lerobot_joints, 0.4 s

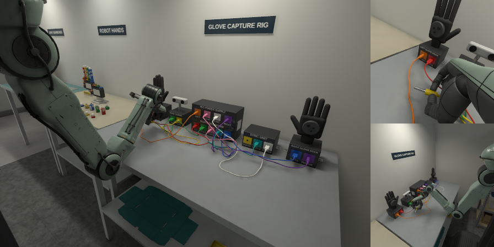R joints -4 15 117 22 -94 6, 599 156 48, -7 34 -94, 97 25 2, 0, tips 22 41 128, 26 67 131, 8 54 76, -14 52 67. Torso joints 507. Base. Camera -70 -559 467, 74 53 -40, 59 -81 1
{"j1.pos": -4.2, "j2.pos": 14.8, "j3.pos": 116.7, "j4.pos": 22.2, "j5.pos": -94.2, "j6.pos": 5.6, "grip.pos": 0, "thumb_x.pos": 21.8, "thumb_y.pos": 41.1, "thumb_z.pos": 128.2, "index_x.pos": 25.6, "index_y.pos": 66.9, "index_z.pos": 130.7, "middle_x.pos": 8.2, "middle_y.pos": 53.7, "middle_z.pos": 76.0, "ring_x.pos": -13.6, "ring_y.pos": 52.3, "ring_z.pos": 66.9, "t1.pos": 506.7, "forward.pos": 0.0, "left.pos": 0.0, "turn_left.pos": 0.0}

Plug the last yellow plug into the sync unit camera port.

{"j1.pos": -4.1, "j2.pos": 13.6, "j3.pos": 120.9, "j4.pos": 19.6, "j5.pos": -95.9, "j6.pos": 9.8, "grip.pos": 0, "thumb_x.pos": 23.1, "thumb_y.pos": 50.1, "thumb_z.pos": 124.0, "index_x.pos": 26.7, "index_y.pos": 57.9, "index_z.pos": 126.2, "middle_x.pos": 8.2, "middle_y.pos": 53.6, "middle_z.pos": 76.2, "ring_x.pos": -13.6, "ring_y.pos": 51.5, "ring_z.pos": 67.2, "t1.pos": 506.7, "forward.pos": 0.0, "left.pos": 0.0, "turn_left.pos": 0.0}
